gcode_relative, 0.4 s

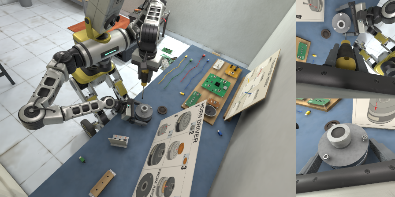R 440 -50 805, 57 66 -50, 76 -65 0, 110. L 406 -36 1039, 0 0 -100, -93 -37 0, 32. Base. Camera 749 -440 1538, -39 51 -77, 71 69 10

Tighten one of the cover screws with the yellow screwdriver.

T1 G91 G1 X-0.3 Y-0.5 Z-0.8 A0.0 B0.0 C0.0 S80.0
T2 G91 G1 X-3.5 Y-15.2 Z-30.0 A-0.1 B0.0 C0.8 S17.6
